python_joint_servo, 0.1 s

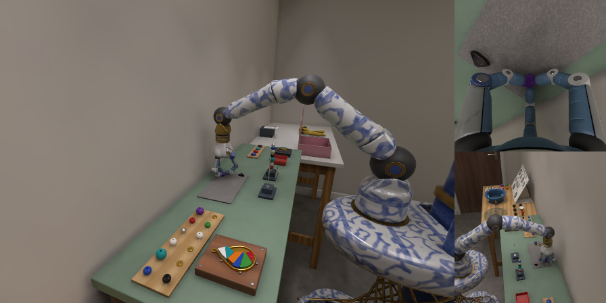R joints 12 45 5 71 -4 64 -18, 624 -98 13, 0 -1 -100, 98 19 0, 19, tips 0 -18 132, 16 9 133, -15 8 133. Torso joints 504. Base. Camera 397 710 405, 24 -92 -32, -97 -25 1
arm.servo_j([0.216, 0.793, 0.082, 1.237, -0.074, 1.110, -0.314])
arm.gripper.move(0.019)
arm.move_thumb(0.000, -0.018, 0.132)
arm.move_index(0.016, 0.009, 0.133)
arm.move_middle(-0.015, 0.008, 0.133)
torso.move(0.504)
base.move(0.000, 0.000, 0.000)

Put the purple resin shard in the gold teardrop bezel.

arm.servo_j([0.216, 0.786, 0.083, 1.230, -0.073, 1.124, -0.314])
arm.gripper.move(0.004)
arm.move_thumb(0.000, -0.016, 0.131)
arm.move_index(0.012, 0.007, 0.131)
arm.move_middle(-0.011, 0.006, 0.130)
